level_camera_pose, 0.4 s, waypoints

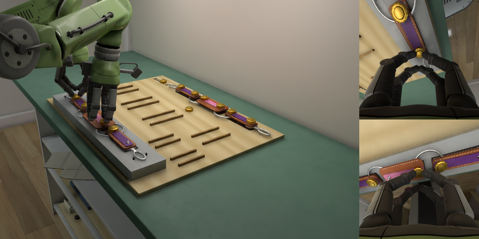R -196 371 788, -19 98 -8, 38 0 -93, 10, tips 18 -12 145, 18 13 146, -18 6 146, -18 -6 146. L -302 372 972, -2 99 12, -99 0 -16, 10, tips 18 13 146, 18 -13 146, -18 -6 146, -18 6 145. Base. Camera 442, 1 43 90, 100 -2 0
R451593447481598492538500407010t500500500i500500500m500500500r500500500 L425593493498599512401500484010t500500500i500500500m500500500r500500500 B500500500

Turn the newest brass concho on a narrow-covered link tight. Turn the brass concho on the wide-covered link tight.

R451593450482598511448500415000t500511495i500481491m500481490r500519490 L428593492508599509428500570000t500489495i500519491m500518490r500482490
